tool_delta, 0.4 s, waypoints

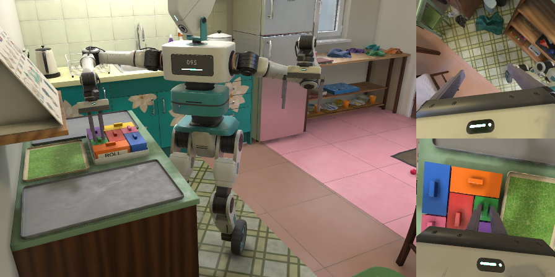R -496 595 1448, 11 96 -25, -92 0 -40, 25. L 373 454 1397, -8 97 -25, -95 0 30, 128. Base. Camera 675, -1 39 92, 100 2 0

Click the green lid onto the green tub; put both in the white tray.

R500500496500501500500 L500500500
